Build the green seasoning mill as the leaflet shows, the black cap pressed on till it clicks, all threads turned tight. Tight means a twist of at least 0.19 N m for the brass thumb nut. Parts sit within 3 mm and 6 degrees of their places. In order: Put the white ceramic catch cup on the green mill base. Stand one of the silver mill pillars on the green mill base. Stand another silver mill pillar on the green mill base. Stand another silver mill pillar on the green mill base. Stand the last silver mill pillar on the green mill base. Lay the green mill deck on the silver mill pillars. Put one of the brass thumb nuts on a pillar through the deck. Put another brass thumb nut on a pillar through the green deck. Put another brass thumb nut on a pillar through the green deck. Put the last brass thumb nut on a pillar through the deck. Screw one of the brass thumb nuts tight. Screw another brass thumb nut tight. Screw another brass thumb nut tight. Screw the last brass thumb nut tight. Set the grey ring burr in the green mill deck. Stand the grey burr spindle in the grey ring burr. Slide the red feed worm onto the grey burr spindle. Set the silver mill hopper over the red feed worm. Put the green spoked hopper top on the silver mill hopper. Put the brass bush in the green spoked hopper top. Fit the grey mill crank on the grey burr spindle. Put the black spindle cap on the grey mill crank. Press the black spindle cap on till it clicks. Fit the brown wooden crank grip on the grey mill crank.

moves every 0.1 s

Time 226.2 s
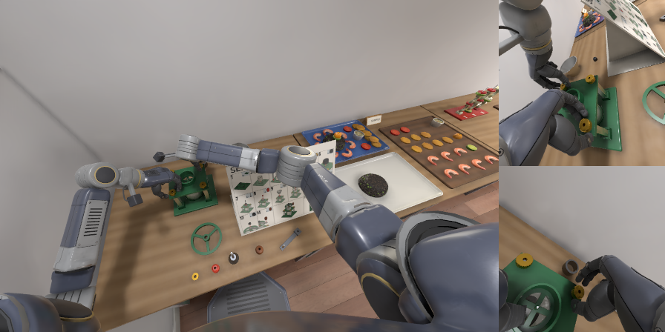C551 R447631359501600500464500593031t515524624i524569626m507570625r490541561l478539556e532581319 L427631326500600500441500419030t515476624i524431625m506431625r490460560l478460554e404612240

R501500499500453500500r500500504l500500503e535502506 L501499499500453500500r500500505
R500499500500455501500r500500502l500500502e525494507 L500500500500455500500l501501504
R500498500500458501500r500500502l501499503 L500500500500458500500r500500502
R501499500500461501500 L501500499500461501500r500500502l500500502
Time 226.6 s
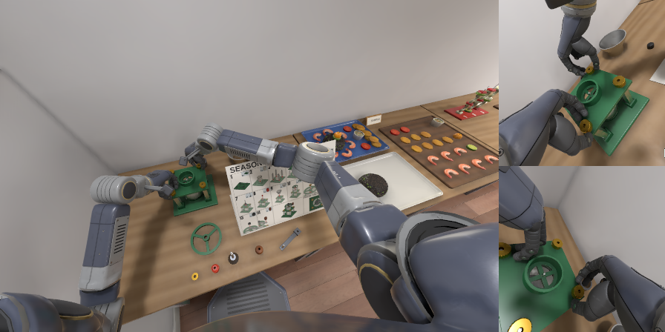C551 R446631359501600501414500552031t515524624i524569626m507570625r490541565l479539559e543580321 L427631327501600500502500400030t515476624i524431625m506431625r490460564l479461558e418620235

R501499500499462500500 L500500499500462501500
R501499500500462500500r500500501 L500499499499462501500l500500501
R501499499500462500500 L500500499499462501500e499498520
R500499498500467500500 L500500499500467501500
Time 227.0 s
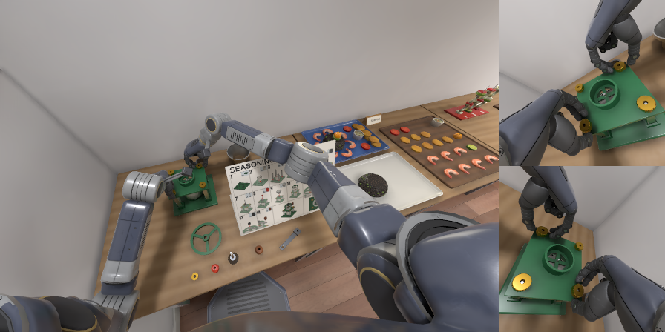C551 R446631359501600500400501499031t515524624i524569626m507570625r490540566l479539560e538580321 L427631326500600499556500417030t515476624i524431625m506431625r490460566l479461559e422622240

R500499498500481501500 L500499499501481500500
R501499498500493501500
hold
hold
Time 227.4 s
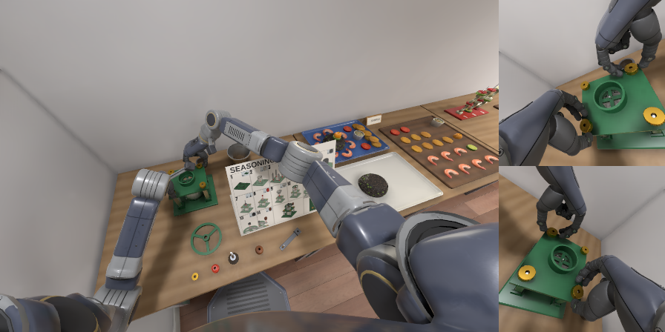C551 R446631359500600500401500487031t515524624i524569626m507570625r490541566l479539560e534578320 L427631326500600500564500423030t515476624i524431625m506431625r490460566l479461559e423622243

hold
hold
R501500500
hold
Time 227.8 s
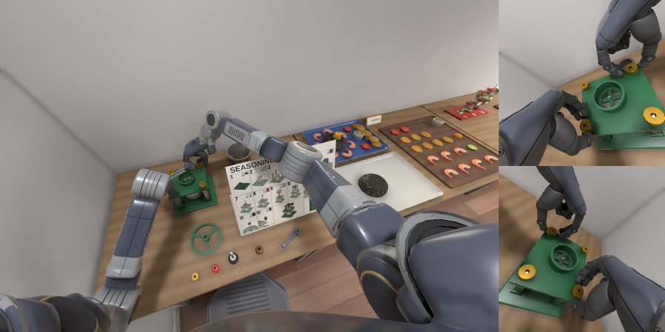C552 R446631359500600500401500487031t515524624i524569626m507570625r490541566l479539560e534578320 L427631326500600500564500423030t515476624i524431625m506431625r490460566l479461559e423622243

hold
Rt500502500i499497500m500499500 L501500499t500499500i500501500m500501500
R502500498501501500500t500505500i499494500m500495500 Lt500496500i500505500m500505500
Rt500505500 L501501499
R501500498t500505500i500494500m500495500 Lt500496500i500505500m500505500
